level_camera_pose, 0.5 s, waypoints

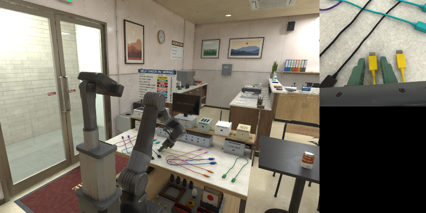R 19 640 1226, -59 76 26, 41 0 91, 29. Base. Camera 656, 0 24 97, 100 -2 0
R505660556441576526541500591029 B500500500

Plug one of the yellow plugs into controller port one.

R505658556441576526541500591000
